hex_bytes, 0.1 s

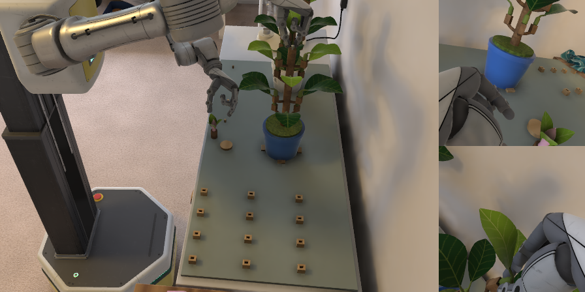R 189 626 1070, 0 98 -19, 100 2 9, 0, tips 16 38 134, 18 59 136, 7 49 68, -11 46 61. L -11 924 1154, -25 57 -78, -95 0 30, 32, tips 13 -17 134, 17 -85 136, 6 -47 80, -11 -43 71. Base. Camera 998, -1 68 73, 100 1 0

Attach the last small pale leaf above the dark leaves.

7FB7FC801800800800FFF800800800800800800800800800800800800800800800800800800B00800800800800800800800800800800800800800800800
